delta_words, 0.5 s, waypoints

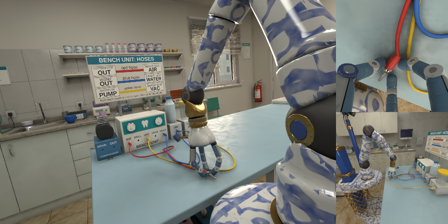R 97 283 477, 8 99 -12, 87 -1 49, 23, tips 0 -20 147, 16 10 146, -17 10 147. Base. Camera 299, -2 16 99, 99 12 0

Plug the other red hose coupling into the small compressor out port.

R left 6 down 3 away 13 tipaway 0 open 1t500502500i501499501m501500500 B500500500
